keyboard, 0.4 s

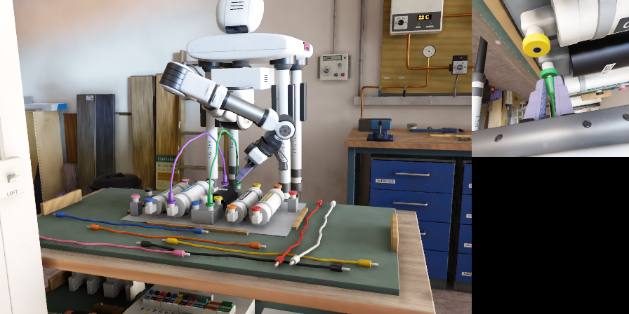R 7 326 1386, -63 75 22, -32 0 -95, 13. Base. Camera 429, 0 18 98, 100 2 0

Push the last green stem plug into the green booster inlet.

> f7 x13
